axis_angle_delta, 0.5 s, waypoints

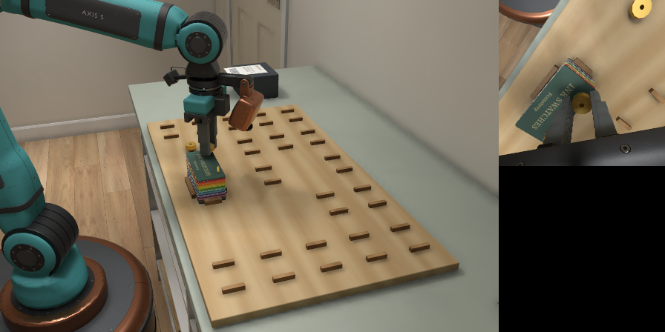R 479 2 91, 0 0 -100, 22 98 0, 23. Camera 665 -916 565, -9 87 -49, 99 11 0

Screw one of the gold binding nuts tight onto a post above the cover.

position: 0.0 0.0 -0.2; rotation: 0.00 0.00 -1.00 72.9; gripper: 1.1
